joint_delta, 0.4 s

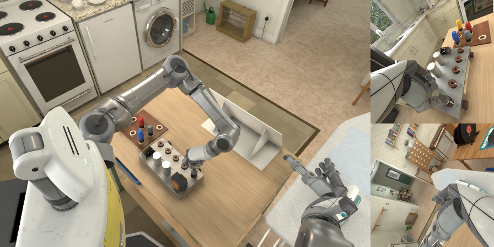R joints 59 44 -12 105 -105 70 -69, 614 -42 605, 5 99 -10, 90 -9 -44, 104, tips 9 -10 133, 25 112 135, 7 113 135, -11 113 131. L joints 73 60 -96 99 -71 90 35, 428 266 154, 0 0 -100, 97 -23 0, 17, tips 16 -35 133, 27 -68 134, 7 -69 134, -11 -47 60. Torso joints 813. Camera 250 -283 1116, 15 63 -76, 98 -22 1

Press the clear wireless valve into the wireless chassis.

R504499499495500501499500 L495496498495496495497485t504466485i497516494m499516493r500501500 T498
